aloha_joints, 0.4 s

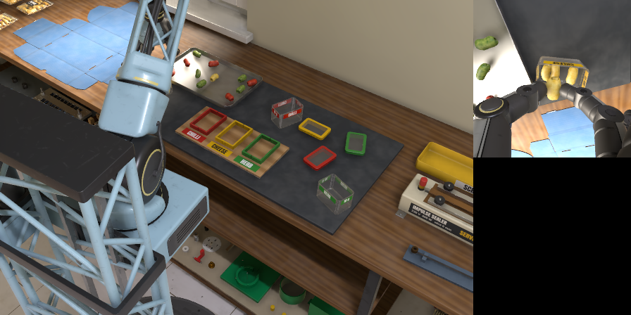R joints -12 50 31 94 -32 46 -97, 657 394 109, -1 1 -100, -90 44 2, 16, tips 0 -19 176, 30 116 163, 0 20 178, -30 119 162. Torso joints 488. Base. Camera -444 -563 1119, 61 37 -70, 52 -86 0
[-0.208, 0.868, 0.539, 1.643, -0.559, 0.798, -1.694, 0.11, 0.000, -0.019, 0.176, 0.030, 0.116, 0.163, 0.000, 0.020, 0.178, -0.030, 0.119, 0.162, 0.488, 0.000, 0.000, 0.000]

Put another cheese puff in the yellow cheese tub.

[-0.221, 0.882, 0.526, 1.643, -0.550, 0.781, -1.652, 0.01, 0.000, -0.017, 0.175, 0.030, 0.117, 0.163, 0.000, 0.018, 0.177, -0.030, 0.120, 0.162, 0.488, 0.000, 0.000, 0.000]
